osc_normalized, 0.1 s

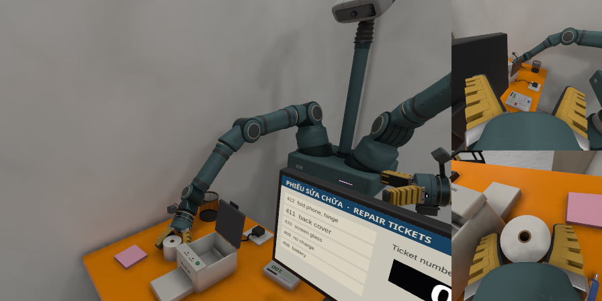R 824 -166 778, 71 40 -58, 49 -87 0, 70. L 506 298 1083, 34 -93 -15, -94 -34 -3, 87. Camera 1150 456 1356, -63 -70 -32, -75 66 1

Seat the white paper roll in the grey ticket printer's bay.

[0.000, 0.000, 0.000, 0.000, 0.000, 0.000, 0.31, 0.000, 0.000, 0.000, 0.000, 0.000, 0.000, -1.00]
